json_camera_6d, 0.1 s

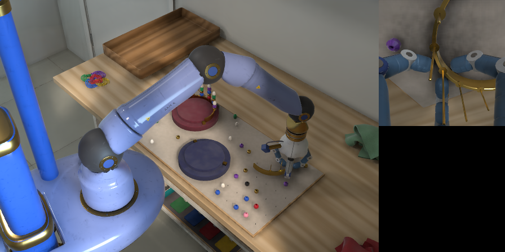R 313 136 1495, 1 73 68, 29 -66 69, 25, tips 0 -21 133, 17 10 132, -17 10 132. Base. Camera 1141, -1 -73 -68
{"arm": {"position": [0.313, 0.136, 1.495], "rotation": [-0.956, -0.193, 0.221, 0.293, -0.657, 0.695], "gripper": 0.025, "thumb": [0.000, -0.021, 0.133], "index": [0.017, 0.010, 0.132], "middle": [-0.017, 0.010, 0.132]}, "base": [0.000, 0.000, 0.000]}

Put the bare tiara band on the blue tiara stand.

{"arm": {"position": [0.313, 0.144, 1.504], "rotation": [-0.956, -0.192, 0.222, 0.293, -0.658, 0.694], "gripper": 0.025, "thumb": [0.000, -0.020, 0.132], "index": [0.018, 0.011, 0.133], "middle": [-0.018, 0.010, 0.132]}, "base": [0.000, 0.000, 0.000]}
